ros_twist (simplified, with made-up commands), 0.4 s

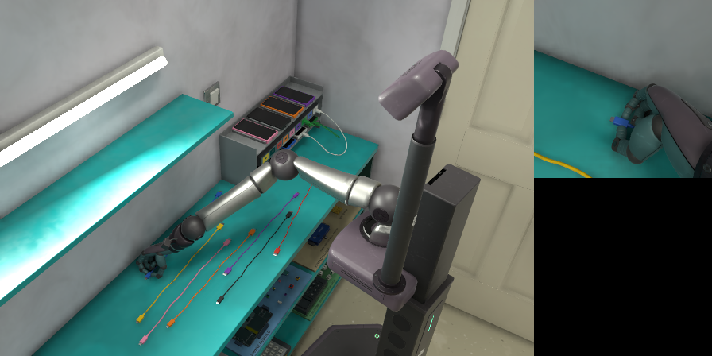R 601 492 796, -14 47 -87, 96 29 0, 4, tips 18 33 106, 18 60 107, 6 44 74, -10 40 66, -22 39 59. Base. Camera -438 1069 2165, 52 -57 -64, -73 -68 1

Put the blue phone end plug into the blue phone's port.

twist: {linear: {x: 0.000, y: 0.000, z: 0.000}, angular: {x: 0.00, y: 0.00, z: 0.00}}
gripper: {position: 0.000}
thumb: {thumb_x: 0.003, thumb_y: 0.027, thumb_z: -0.014}
index: {index_x: 0.004, index_y: -0.024, index_z: -0.016}
middle: {middle_x: 0.000, middle_y: 0.000, middle_z: -0.008}
ring: {ring_x: -0.001, ring_y: 0.001, ring_z: -0.008}
little: {little_x: 0.002, little_y: 0.000, little_z: -0.005}
cmd_vel: {linear: {x: 0.000, y: 0.000}, angular: {z: 0.000}}
